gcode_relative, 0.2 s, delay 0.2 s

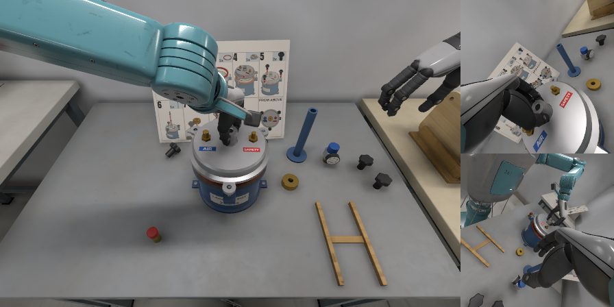R 501 -340 1033, 0 0 -100, -8 100 0, 52, tips 15 14 124, 22 80 125, 4 80 126. L 498 0 967, 0 0 -100, -94 34 0, 21, tips 16 -26 124, 22 -64 126, 4 -61 125. Base. Head 0 50. Camera 177 0 1281, 64 0 -77, 0 -100 0

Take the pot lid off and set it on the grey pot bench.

T1 G91 G1 X0.0 Y0.0 Z0.0 A0.0 B0.0 C0.0 S51.9
T2 G91 G1 X0.3 Y0.5 Z4.2 A0.0 B0.0 C0.0 S6.6
